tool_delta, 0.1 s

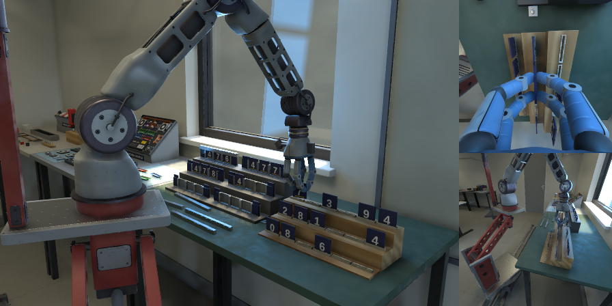R 213 359 1147, 6 100 -7, 73 1 68, 0, tips 18 -7 146, 18 7 146, -18 7 146, -18 -7 146. Base. Camera 516, 0 22 98, 100 0 0

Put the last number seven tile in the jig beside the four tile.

R556514492499499500500t500511495i500485493m500485493r500516492 B500500500
